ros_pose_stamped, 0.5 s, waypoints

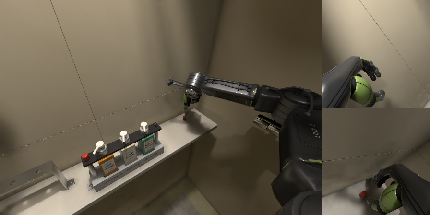R 569 -422 102, 7 5 -100, 71 -70 1, 31, tips 15 24 124, 24 69 126, 6 70 125, -10 41 66, -22 39 59. L 440 118 661, 26 -5 -97, -95 19 -26, 30, tips 15 -24 124, 24 -69 125, 6 -69 125, -10 -41 66, -21 -39 60. Base. Head -27 37. Camera 100 -41 546, 71 -36 -61, -45 -89 0
right_pose: {position: {x: 0.5687, y: -0.4221, z: 0.1020}, orientation: {x: -0.922, y: -0.386, z: -0.041, w: 0.010}}
right_gripper: {position: 0.0307}
right_thumb: {thumb_x: 0.0152, thumb_y: 0.0242, thumb_z: 0.1243}
right_index: {index_x: 0.0237, index_y: 0.0695, index_z: 0.1256}
right_middle: {middle_x: 0.0061, middle_y: 0.0703, middle_z: 0.1252}
right_ring: {ring_x: -0.0099, ring_y: 0.0405, ring_z: 0.0661}
right_little: {little_x: -0.0216, little_y: 0.0394, little_z: 0.0594}
left_pose: {position: {x: 0.4402, y: 0.1184, z: 0.6611}, orientation: {x: -0.627, y: 0.768, z: -0.101, w: 0.084}}
left_gripper: {position: 0.0298}
left_thumb: {thumb_x: 0.0150, thumb_y: -0.0244, thumb_z: 0.1243}
left_index: {index_x: 0.0239, index_y: -0.0695, index_z: 0.1250}
left_middle: {middle_x: 0.0064, middle_y: -0.0691, middle_z: 0.1250}
left_ring: {ring_x: -0.0097, ring_y: -0.0406, ring_z: 0.0657}
left_little: {little_x: -0.0214, little_y: -0.0391, little_z: 0.0596}
base: {forward: 0.0000, left: 0.0000, turn_left: 0.000}
head: {pan: -0.469, tilt: 0.649}

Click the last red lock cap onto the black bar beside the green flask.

right_pose: {position: {x: 0.5788, y: -0.4316, z: 0.0383}, orientation: {x: -0.929, y: -0.367, z: -0.039, w: 0.011}}
right_gripper: {position: 0.0317}
right_thumb: {thumb_x: 0.0151, thumb_y: 0.0239, thumb_z: 0.1247}
right_index: {index_x: 0.0234, index_y: 0.0699, index_z: 0.1256}
right_middle: {middle_x: 0.0062, middle_y: 0.0703, middle_z: 0.1252}
right_ring: {ring_x: -0.0099, ring_y: 0.0404, ring_z: 0.0664}
right_little: {little_x: -0.0214, little_y: 0.0393, little_z: 0.0597}
left_pose: {position: {x: 0.4401, y: 0.1182, z: 0.6611}, orientation: {x: -0.627, y: 0.768, z: -0.101, w: 0.083}}
left_gripper: {position: 0.0301}
left_thumb: {thumb_x: 0.0150, thumb_y: -0.0245, thumb_z: 0.1243}
left_index: {index_x: 0.0239, index_y: -0.0694, index_z: 0.1250}
left_ring: {ring_x: -0.0098, ring_y: -0.0402, ring_z: 0.0652}
left_little: {little_x: -0.0212, little_y: -0.0391, little_z: 0.0590}
base: {forward: 0.0000, left: 0.0001, turn_left: 0.000}
head: {pan: -0.466, tilt: 0.649}
